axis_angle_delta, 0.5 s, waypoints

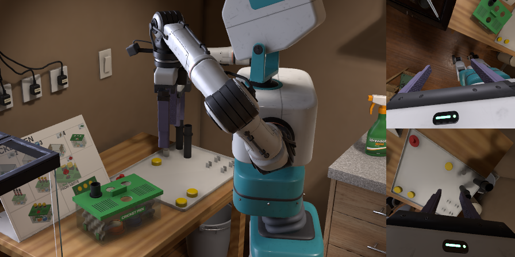R 362 -574 196, 0 0 -100, -13 -99 0, 58. L 301 220 500, 0 0 -100, 0 -100 0, 128. Base. Camera 135 1491 1063, 8 -91 -40, -100 -9 2

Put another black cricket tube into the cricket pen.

right position: -2.9 -6.5 -1.0; rotation: -0.04 -0.06 -1.00 4.6
left position: 0.0 0.0 0.0
